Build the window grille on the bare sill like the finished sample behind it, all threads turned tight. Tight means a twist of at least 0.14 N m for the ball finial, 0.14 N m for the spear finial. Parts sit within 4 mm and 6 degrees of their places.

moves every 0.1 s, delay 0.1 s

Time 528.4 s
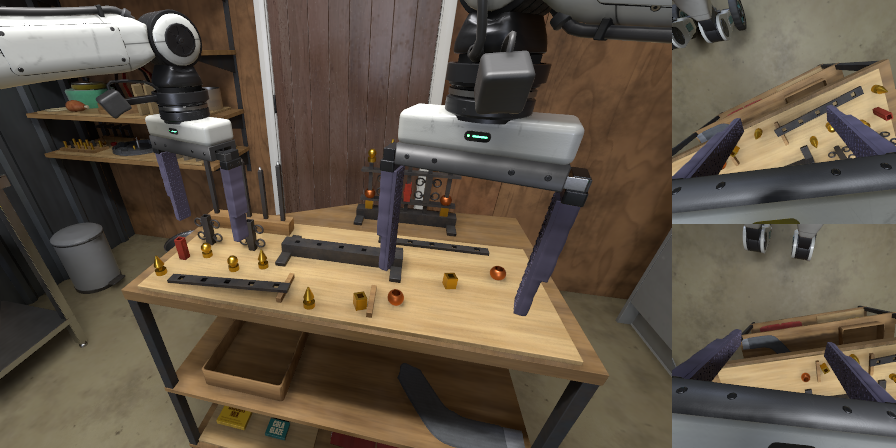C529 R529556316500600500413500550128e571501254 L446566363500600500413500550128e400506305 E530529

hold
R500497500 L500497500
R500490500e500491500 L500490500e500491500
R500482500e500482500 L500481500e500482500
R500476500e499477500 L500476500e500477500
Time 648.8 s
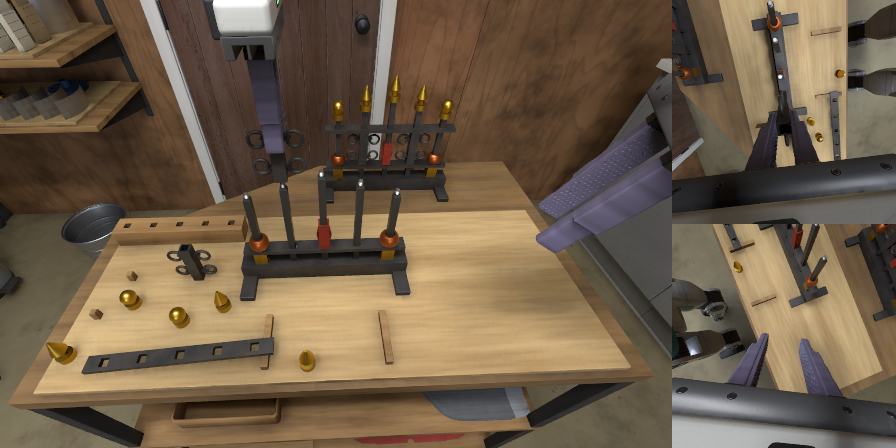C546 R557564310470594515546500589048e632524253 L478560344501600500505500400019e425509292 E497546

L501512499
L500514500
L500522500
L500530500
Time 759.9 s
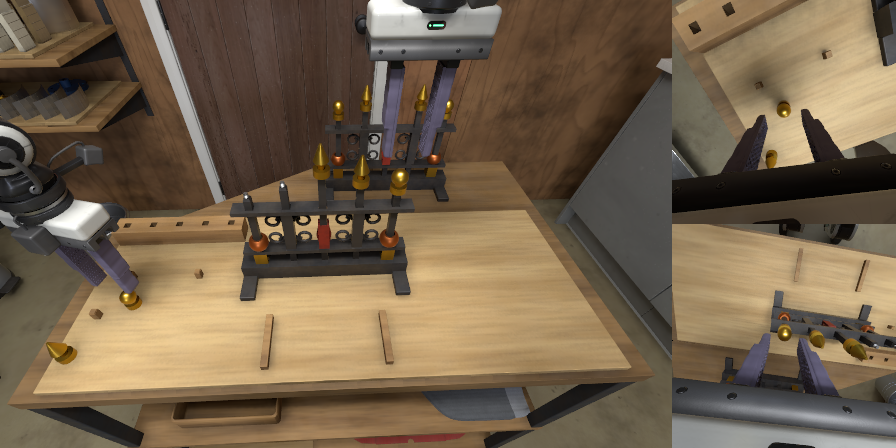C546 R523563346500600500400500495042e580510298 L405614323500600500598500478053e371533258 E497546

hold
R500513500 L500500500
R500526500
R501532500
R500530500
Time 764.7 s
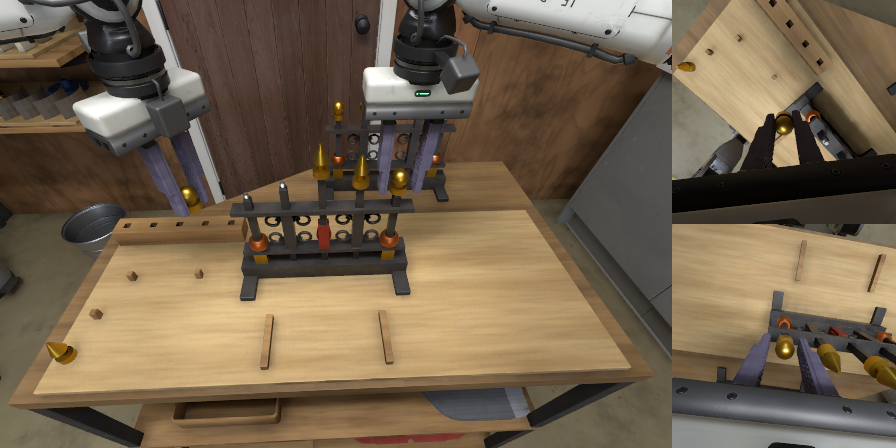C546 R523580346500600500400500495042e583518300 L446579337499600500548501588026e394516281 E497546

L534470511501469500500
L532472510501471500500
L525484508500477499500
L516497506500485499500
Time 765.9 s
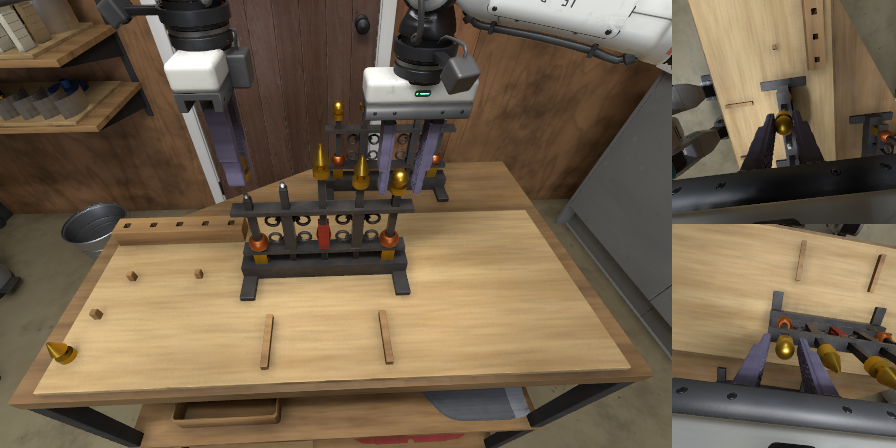C546 R523580346500600500400500495042e583518300 L463574343500600500496500600026e411511289 E497546

L501515499
L501509500501500500500
L500505500
L500504500
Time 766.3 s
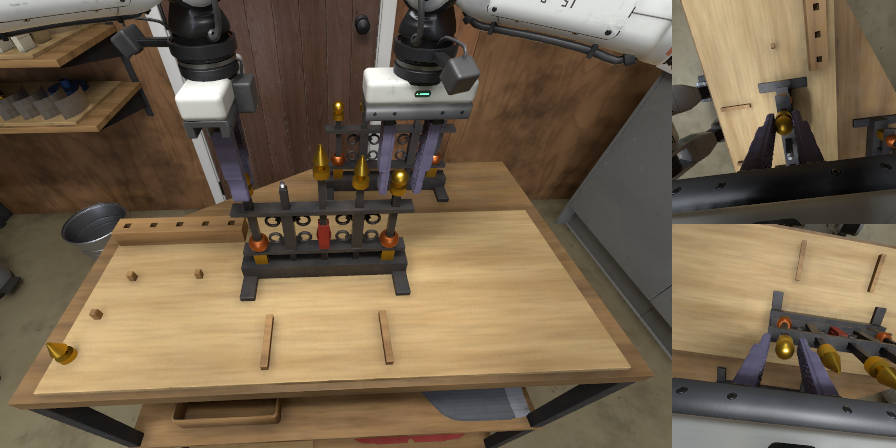C546 R523580346500600500400500495042e583518300 L463579343500600500496500600026e410512289 E497546

L500503500
hold
hold
R500500501500500500477
hold
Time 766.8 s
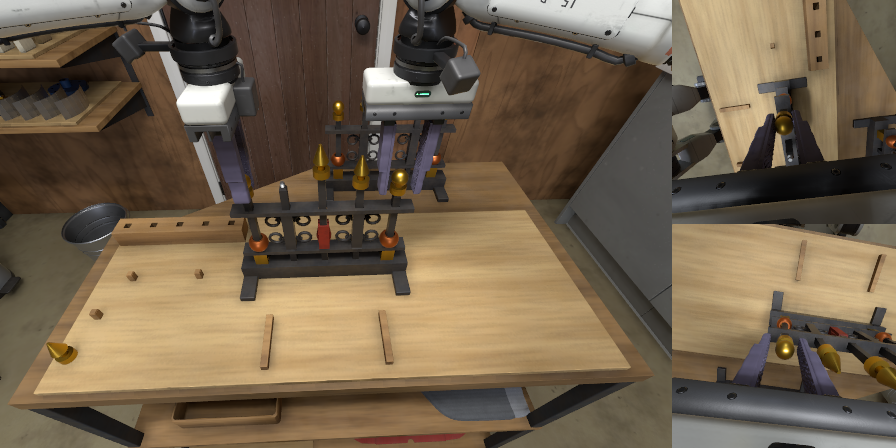C546 R523580346500600500400500495042e583518300 L463580343500600501496499600026e410513289 E497546

R500500500
hold
hold
hold
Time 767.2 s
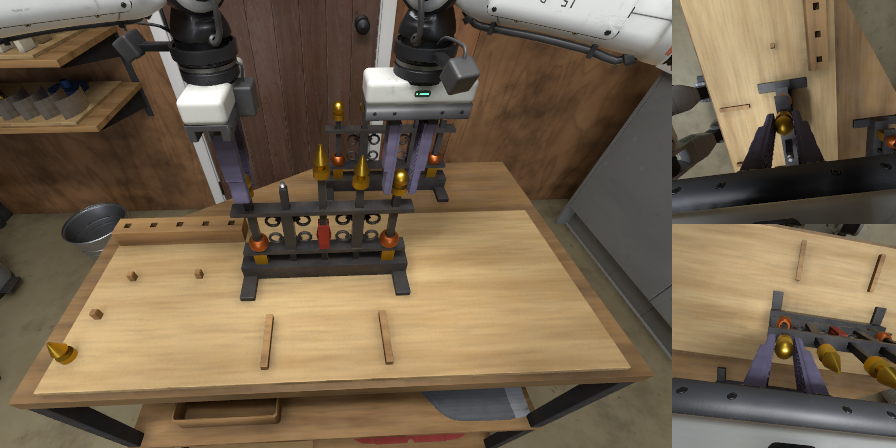C546 R523580346500600500400500495026e583518300 L463580343500600501496499600026e410513289 E497546

hold
hold
R500500500500513500500 L500501500499513500500
R500500500500535500490e499494499 L500501500500537500500
R500500500500551500500 L500501500500553500500
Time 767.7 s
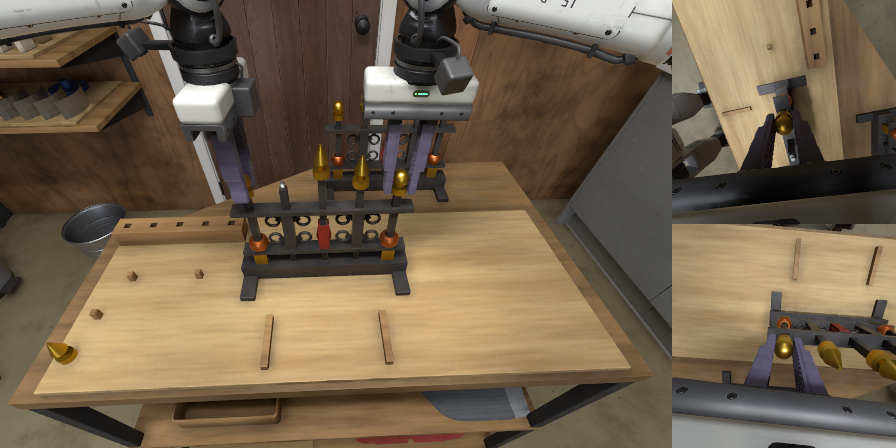C546 R523580346500600500400500510026e583518300 L463580343500600500511500599026e410513289 E497546

R500500500500556500500 L499501499500558501500
R500500500500556500500 L499501500500559501500
R500500501500556500500 L499501500500560501500
R500500501500556500500e499491497 L500501500500559501500
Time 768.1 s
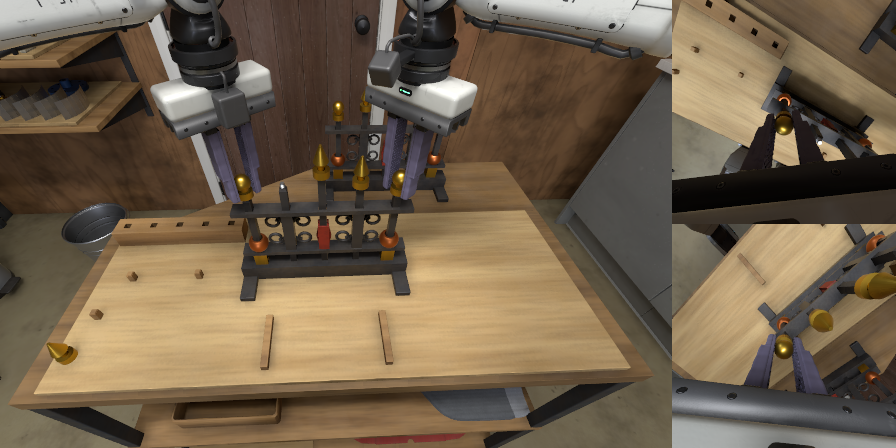C546 R523580346500600500449500586026e582516299 L463580343500600501589499546026e409517290 E497546

R500500500501557500500 L499501500500559501500
R500500500501557500500 L499501500500559501500
R500500501501556500500 L499501500500559501500
R500500501501556500500 L499501500500559501500
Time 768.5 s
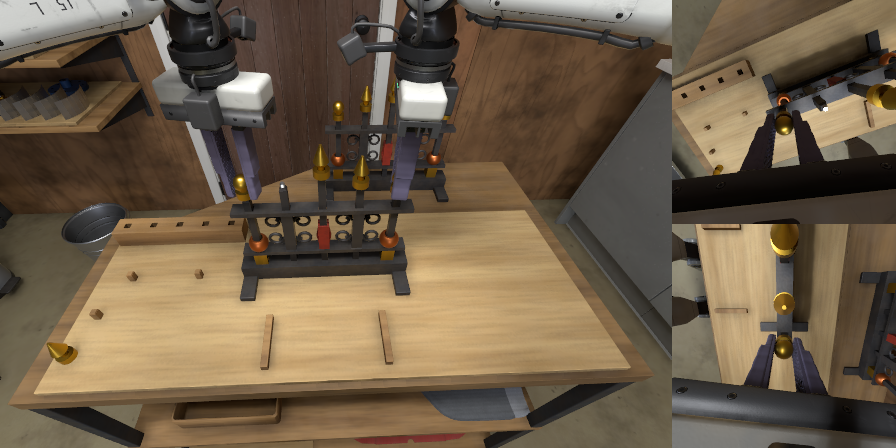C546 R523580346500600500520500598026e582513299 L463580343501600501596500471026e408519291 E497546

R500500501501556500500e498490497 L499501500500559501500e501502501
R500500501501556500500 L500501500500560501500
R500500501501557499500 L500501500501560501500
R500500501501557499500 L499501500501559501500
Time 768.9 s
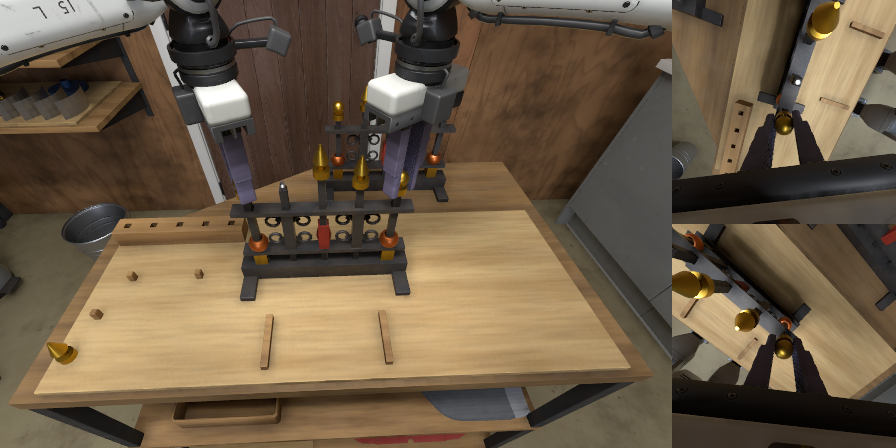C546 R523580346499600500591501541026e581509297 L463580343501600501527500404026e408521291 E497546

R500500501501556499500 L499501501501559501500
R501500501501556499500e495489496 L499501501500559501500
R501500501501556499500 L500501501500559501500
R501500501500556499500 L500501501501559500500
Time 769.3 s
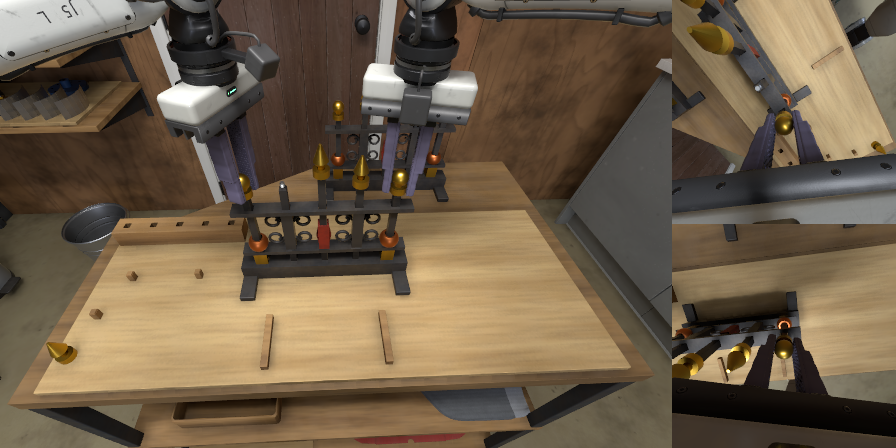C546 R523580346499600500591501459026e580505296 L463580343501600500443500418026e409523292 E497546

R500500501500557499500 L500501500501559500500e499501500
R500500500500557499500 L500501500501560500500
R500500500500556499500 L500501501500560500500
R500500500500556499500e492487495 L500501501500559500500
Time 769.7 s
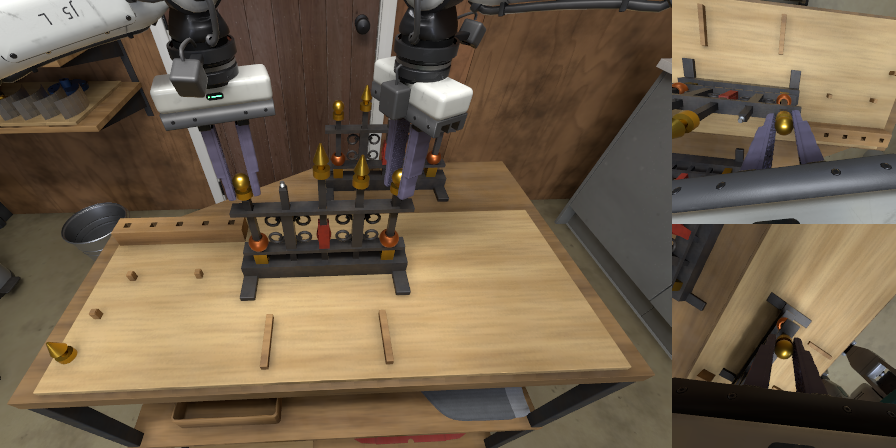C546 R523580346500600500530500404026e578501295 L463580343501600500400501493026e409524292 E497546

R500500500500556499500 L500501500501559500500
R501500500500544499510 L500501500501546500510
R501500500500521500500 L500501500500523500500
hold
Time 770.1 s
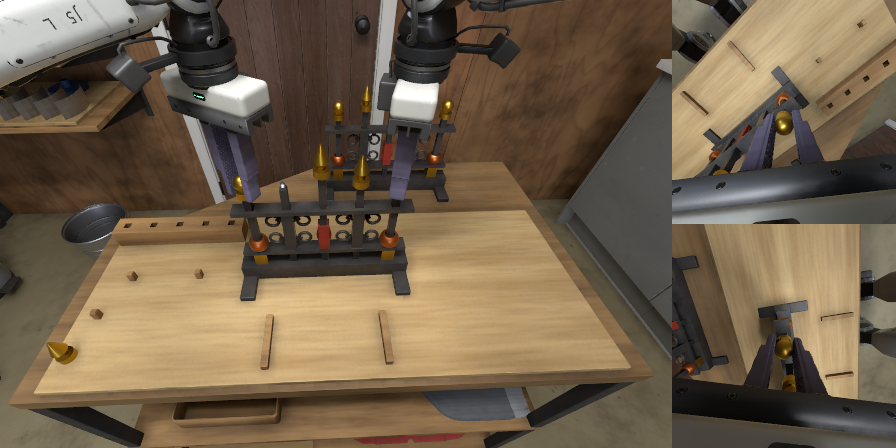C546 R523580346500600500471500404026e575498293 L463580343500600500415500552026e409525292 E497546

R500500500500500499500
R499500500500500499500
L500500500
R500500500500487500500 L501500500500487500500
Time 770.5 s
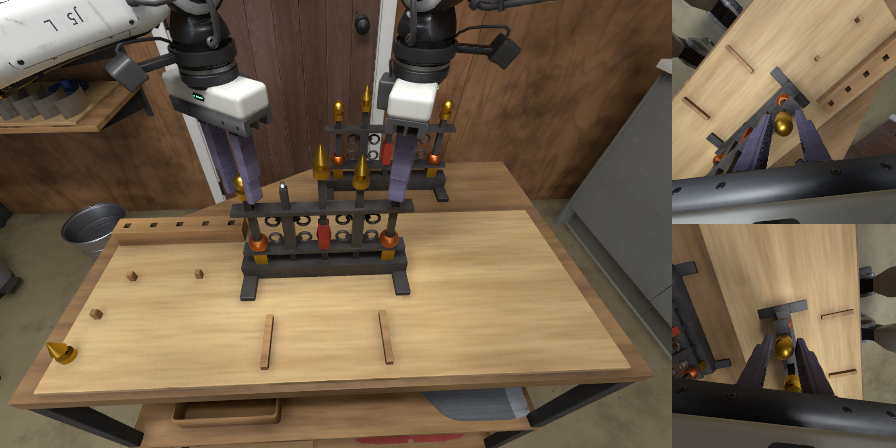C546 R523580346500600500469500405036e575497293 L463580343500600500416500554036e409525292 E497546

R500500500500465500500 L501500500500465500500
R500500500500449500500 L500500500500449500500
R501500500500444500500 L500500500500444500500
R500501500500444500500 L500500500500444500500e500495499
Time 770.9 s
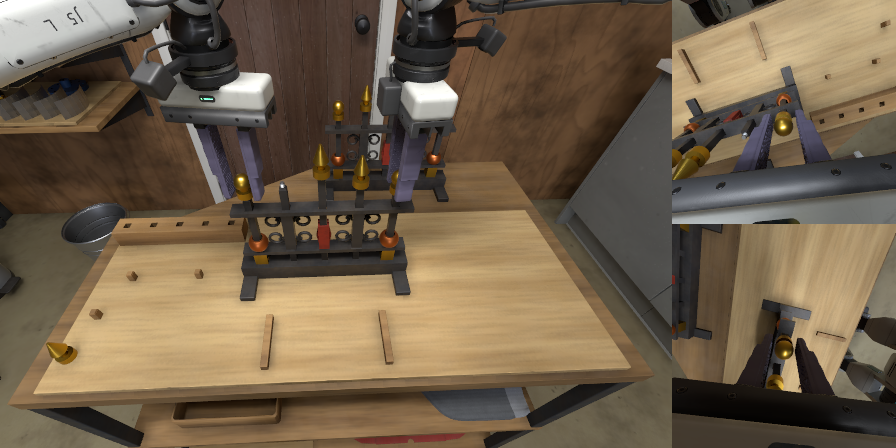C546 R523580346500600500534500406036e578501295 L463580343500600500400500491036e409525292 E497546

R500500500500444500500 L500500500500444499500
R500500500500444500500e503507503 L500499501500443499500
R500500500500444500500 L500500501500443500500
R500500500500444500500 L500500500500444500500
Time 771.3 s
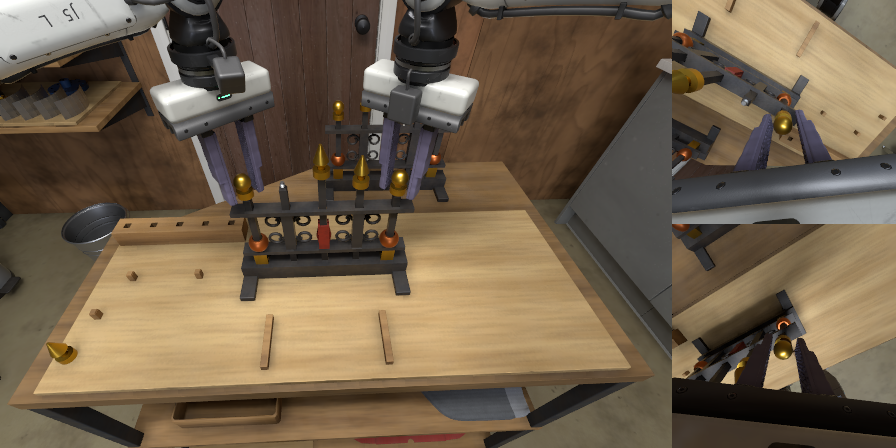C546 R523580346500600500593500463036e580505296 L463580343500600501441501419036e409523292 E497546

R500500500500444500500 L500500500500444499500
R500500500500443500500 L500500500500444499500e499494498
R500500500500443500500 L500500500500444500500
R500500500500444500500 L500499500500444500500
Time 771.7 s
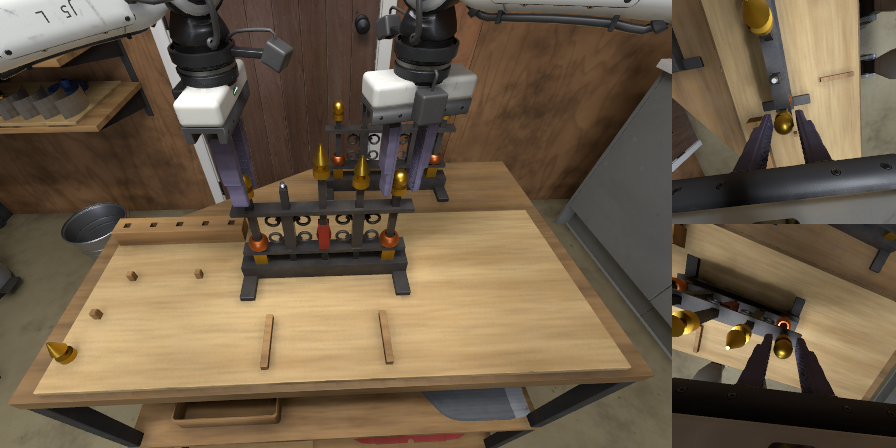C546 R523580346500600500593500536036e581508297 L463580343500600501510501401036e408521291 E497546

R500500500500444500500e502506502 L500500500500443499500
R500501500500444500500 L500500500500443499500
R499500500500444500500 L500500500500444500500
R500500500500444500500 L500500500500444500500
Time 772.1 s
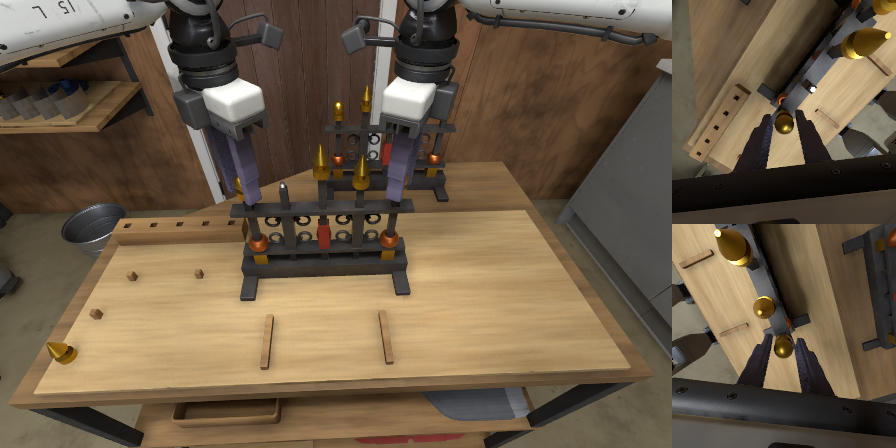C546 R523580346500600500536500593036e582512298 L463580343500600501581500442036e408520291 E497546

R500500500500443500500e501504501 L500500500500444500500
R500500500500443500500 L500500500500444500500
R500500500500444500500 L500500500500443500500
R500501500500444500500 L500500500500443500500e501493498
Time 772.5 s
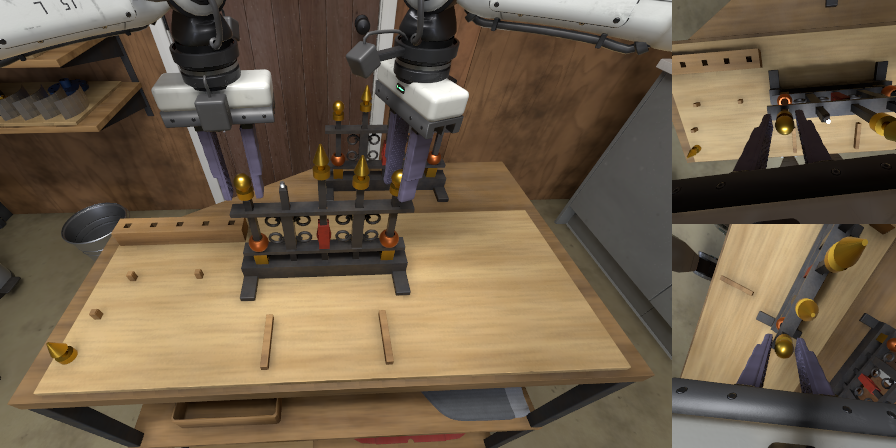C546 R523580346500600500445500583036e583515299 L463580343499600501595500532036e409518290 E497546

R500500500500444500500 L500500500500444499500
R500500500500444500500 L500500500500444499500
R500500500500444500500 L500500500500444500500
R500500500500444499500e500502500 L500500500500444500500
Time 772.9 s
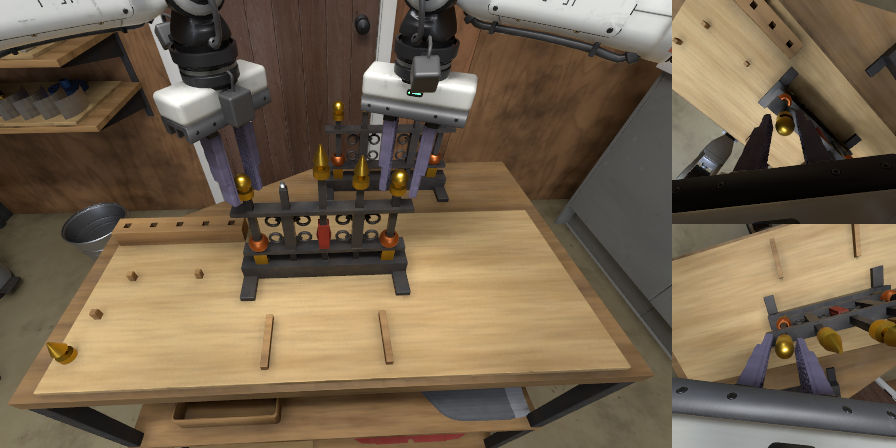C546 R523580346499600500401500514036e583518300 L463580343500600500539500592036e410515290 E497546

R501500500500443499500 L500500500500443500500
R500500500500456500484 L500500500500456500483
R500500500500479500500 L500500500500479500500
hold
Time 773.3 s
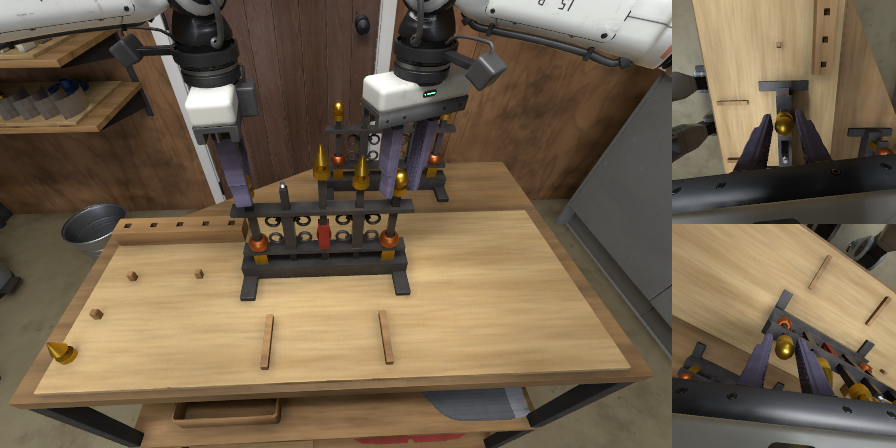C546 R523580346500600500410500456036e583519300 L463580343499600500480500598036e410513290 E497546

R499500500500499500500
hold
hold
hold
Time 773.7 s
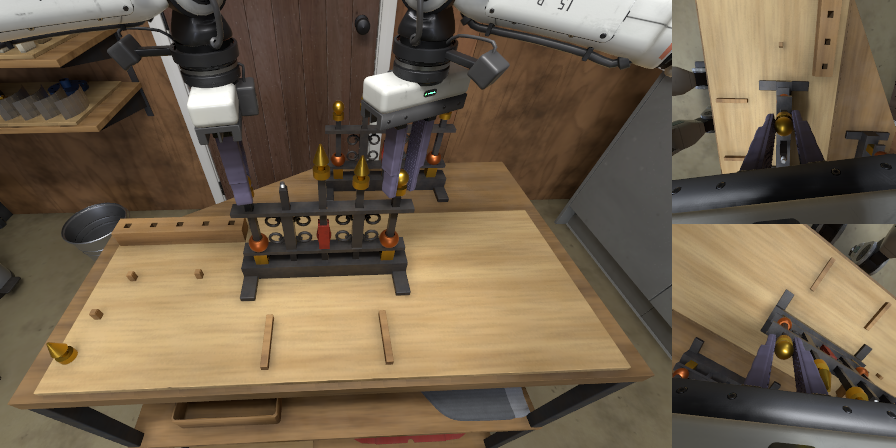C546 R523580346500600500411500454026e583519300 L463580343500600500479499598026e410513289 E497546

hold
R500500500500500500490
L500500500500499500490
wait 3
R500500500500524500500 L500500500500524500500
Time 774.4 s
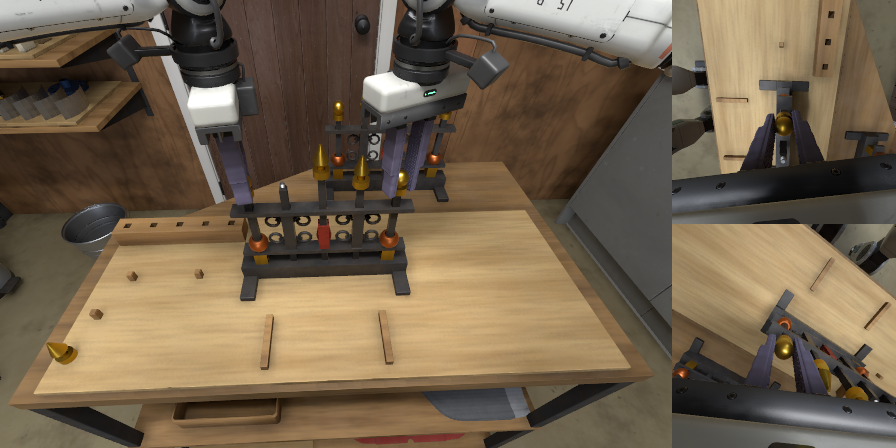C546 R523580346500600500411500454026e583519300 L463580343500600500478500598026e410513289 E497546

R500500500500547500500 L500500500499548500500e500503501
R500500500501556500500 L500500500499556500500
R500500500501556500500e500493498 L500500499500556500500
R501500501500556500500 L500500499500556500500
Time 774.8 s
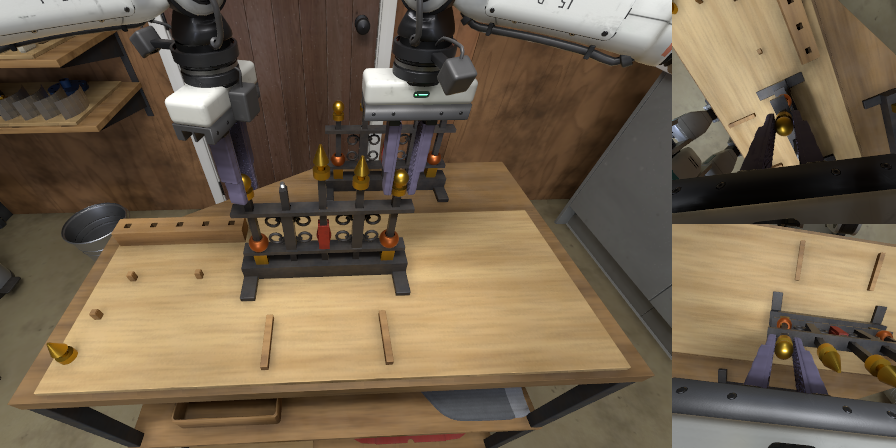C546 R523580346500600500400500508026e583518300 L463580343500600500533500594026e410515290 E497546

R501500501500557500500 L500500499499556501500
R500500500501557500500 L500500500499556501500
R500500500501556499500e499491497 L499500499499557501500
R500500500500556499500 L499500499499557501500
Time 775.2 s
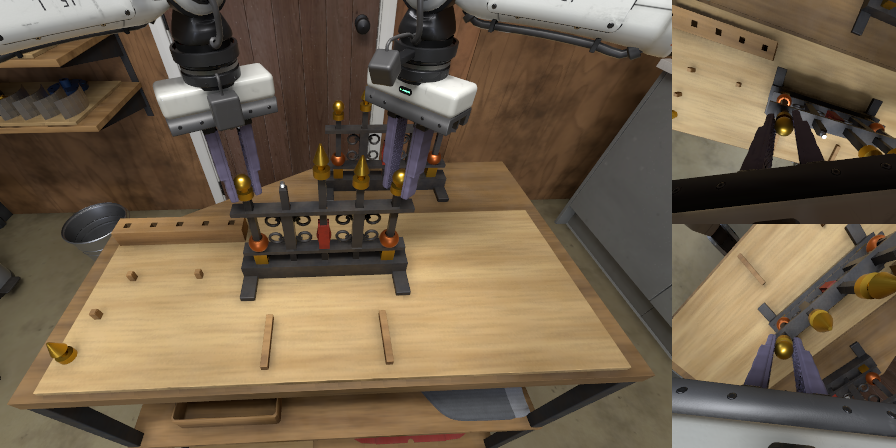C546 R523580346500600500440500580026e582516299 L463580343500600501592500538026e409517290 E497546

R500500500500557500500 L499500499499557501500
R501500500501557500500 L499500500500556501500
R501500500501556500500 L499500500500556501500e501501501
R500500500500556499500 L499500500500556501500
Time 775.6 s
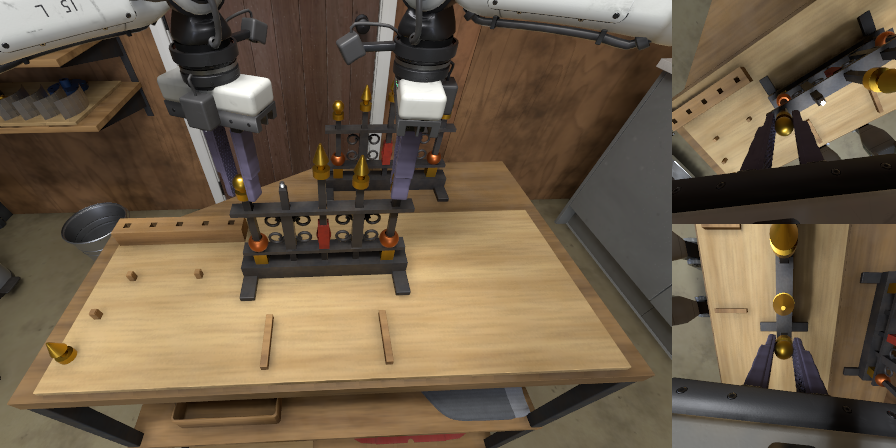C546 R523580346500600499520501598026e582513299 L463580343500600501590500456026e409520291 E497546

R500500500500557499500e496489497 L499500500500557501500
R500500500501557499500 L499500500500557501500
R501500500501556499500 L499500500500556501500
R501500500500556499500 L499500501500556501500
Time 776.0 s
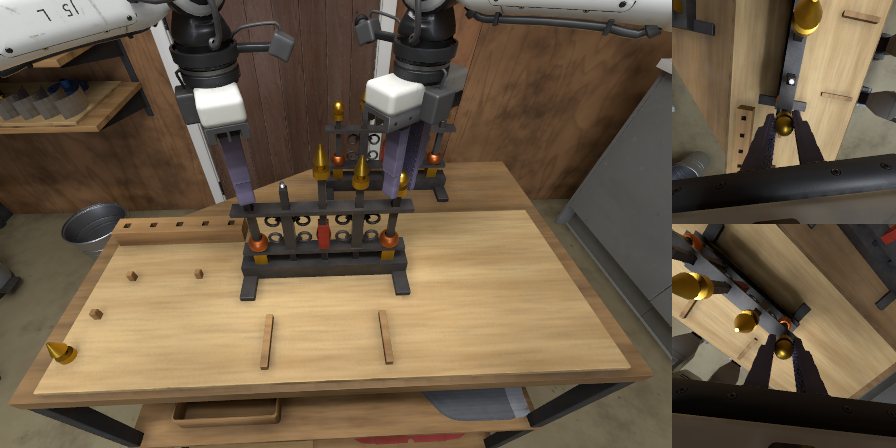C546 R523580346500600499587500550026e581509298 L463580343500600501526501403026e409521291 E497546

R501500501500557499500 L499500501500556501500
R500500500500557499500 L499500501500556501500
R500500500500556499500e494488496 L499500500500557501500
R500500500500556499500 L499500500500557501500
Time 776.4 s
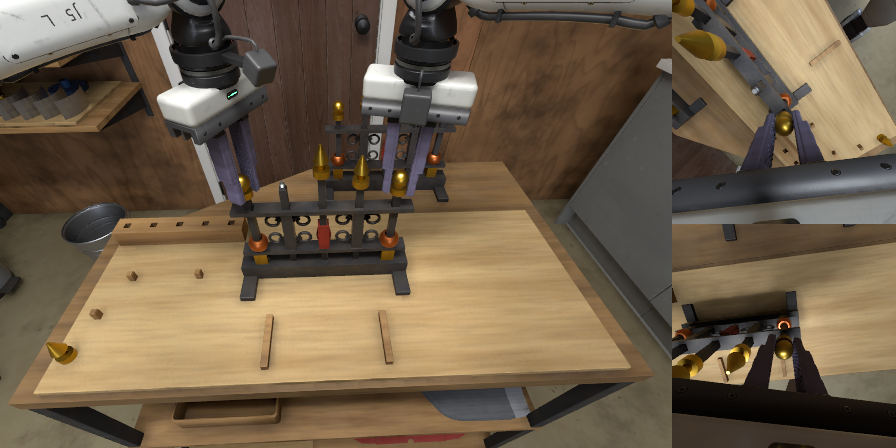C546 R523580346499600499595500468026e580507297 L463580343500600500446500416026e409523292 E497546

R500500500500556499500 L499500500500557500500
R500500500500556499500 L500500500500556501500e500501500
R500500500500557499500 L500501500500556501500
R500500500500557499500 L500501500500557501500
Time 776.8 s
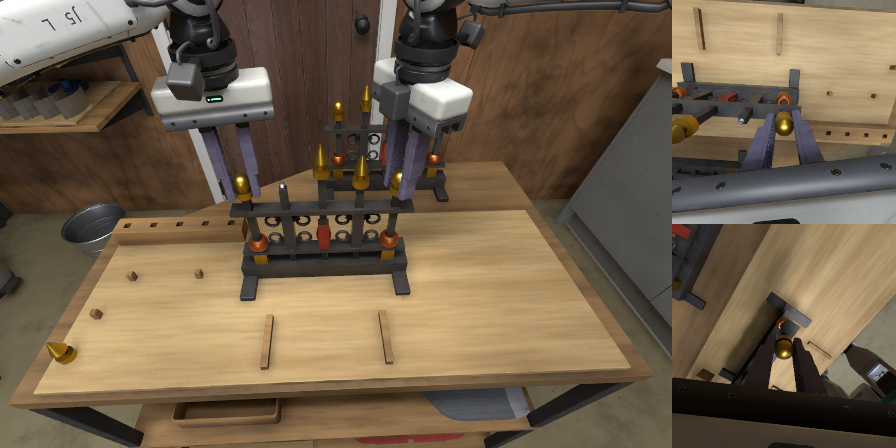C546 R523581346499600500530500404026e577501295 L463581343500600501400500496026e408525292 E497546

R501500500500552499510 L500500500500553501510
R501500500500533500509 L500500500500533501500
L500500500500512500500
hold
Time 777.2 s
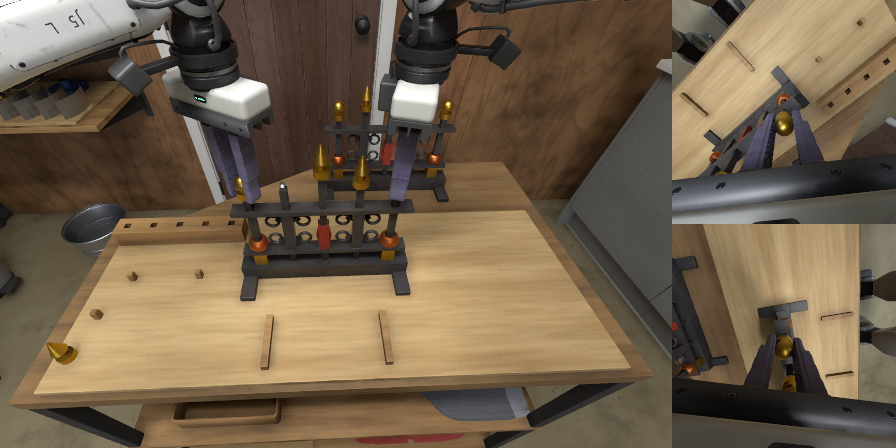C546 R523581346499600500471500404026e576498293 L463581343500600501415500553026e409526292 E497546

R499500500500500499500
hold
R500500500500496500500 L500500500500496501500
R500500500500476500500 L500500500500476500500
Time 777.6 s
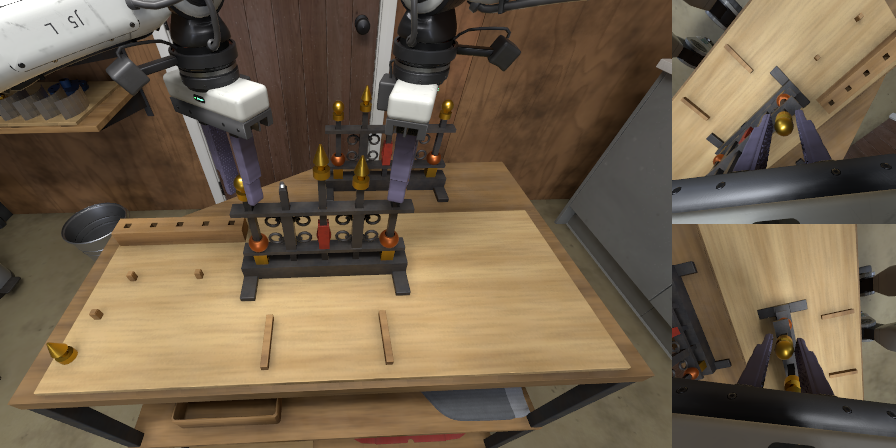C546 R523581346500600500469500405035e575498293 L463581343500600500416500554036e408526292 E497546

R500501500499455500500 L500500501500455500500
R500500500500446500500 L499500501500446500500e500495499
R500500500500444500500 L500500500500444500500
R501500500500444500500e504508503 L500500499500444499500
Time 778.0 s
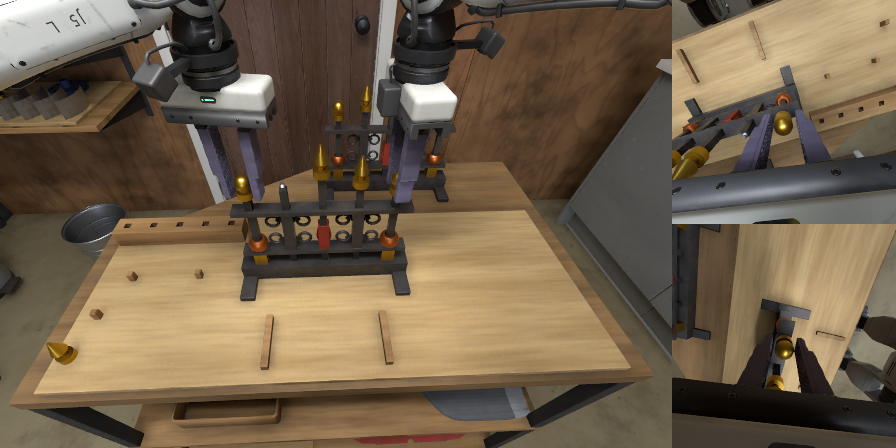C546 R523581346500600500523500403035e577501295 L463581343500600501400500502036e409525292 E497546

R500501500500444500500 L500500500500444499500
R500500500500444500500 L500500500500443500500
R500500500500443500500 L501500500500443500500
R500500500500443500500 L500500500501444500500e500494499
